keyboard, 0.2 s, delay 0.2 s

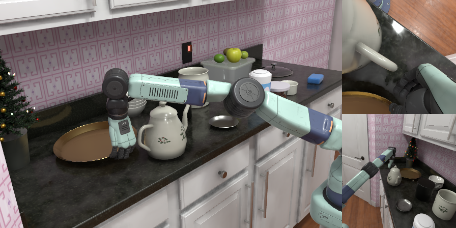R -194 515 1001, -41 74 52, 46 67 -58, 18, tips 15 30 124, 21 63 125, 4 63 125, -12 64 122, -27 66 109. Camera 583, -2 38 93, 100 5 0

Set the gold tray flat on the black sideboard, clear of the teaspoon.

> a6 f17 w9 x1
